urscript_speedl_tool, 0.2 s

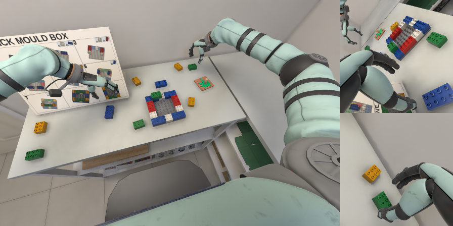R 154 425 574, -1 100 -1, -58 0 82, 50, tips 13 8 105, 20 71 105, 5 71 105. L -246 421 312, 1 100 0, -95 1 -30, 62, tips 13 -2 104, 20 -77 105, 6 -77 105. Base. Head -15 53. Camera 529, 4 87 48, 100 -4 0

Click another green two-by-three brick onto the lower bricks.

speedl(in_tool([-0.080, 0.090, 0.073, 0.01, -0.01, 0.70]), a=5) # right
rq_move(94) # right
set_thumb([0.000, 0.000, 0.000]) # right
set_index([0.000, 0.000, 0.000]) # right
set_middle([0.000, 0.000, 0.000]) # right
speedl(in_tool([-0.006, 0.238, 0.001, 0.01, -0.02, 0.00]), a=5) # left
rq_move(58) # left
set_thumb([0.000, 0.000, 0.000]) # left
set_index([0.000, 0.000, 0.000]) # left
set_middle([0.000, 0.000, 0.000]) # left
set_base([0.000, 0.000, 0.00])
set_head([0.00, 0.00])
